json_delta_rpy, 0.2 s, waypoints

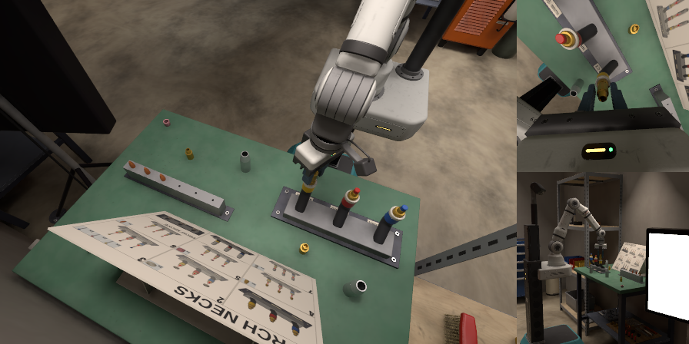R 482 -45 150, -1 0 -100, 86 -52 -1, 28. Base. Camera 795 -57 609, -50 -19 -84, -38 93 1

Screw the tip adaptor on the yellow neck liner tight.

{"arm": {"position": {"x": 0.1, "y": -0.3, "z": -0.1}, "rotation": {"roll": 0.4, "pitch": -0.3, "yaw": 28.5}}}
